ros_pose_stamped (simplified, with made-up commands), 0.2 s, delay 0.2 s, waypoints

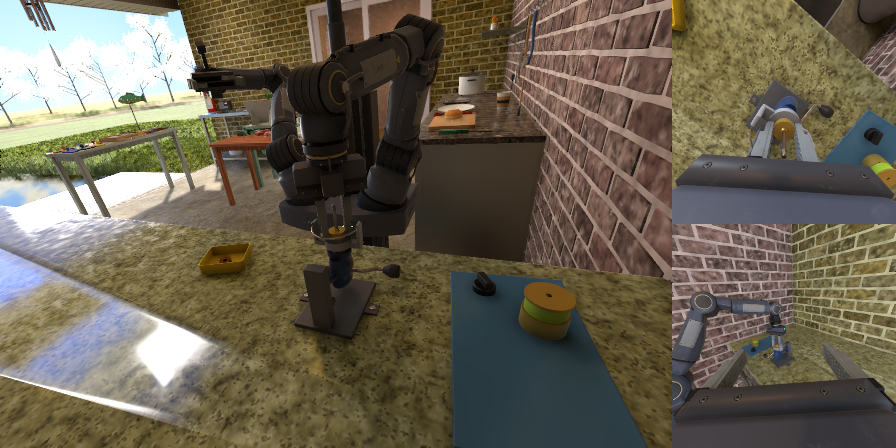R 283 -215 391, 62 78 -9, 79 -62 4, 110. L 549 206 142, 0 0 -100, -51 86 0, 28. Base. Camera 968 417 385, -80 -40 -45, -40 91 -11
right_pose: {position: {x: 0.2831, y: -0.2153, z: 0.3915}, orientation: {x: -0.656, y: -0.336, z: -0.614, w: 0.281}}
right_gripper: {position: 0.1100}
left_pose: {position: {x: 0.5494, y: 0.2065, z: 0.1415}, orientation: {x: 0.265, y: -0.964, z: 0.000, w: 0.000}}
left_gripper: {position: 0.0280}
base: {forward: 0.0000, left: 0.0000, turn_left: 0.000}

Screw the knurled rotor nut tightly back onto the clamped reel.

right_pose: {position: {x: 0.2833, y: -0.2162, z: 0.3913}, orientation: {x: -0.656, y: -0.336, z: -0.615, w: 0.281}}
left_pose: {position: {x: 0.5495, y: 0.2065, z: 0.1412}, orientation: {x: -0.001, y: -1.000, z: -0.001, w: 0.001}}
left_gripper: {position: 0.0005}
base: {forward: 0.0007, left: 0.0002, turn_left: -0.001}
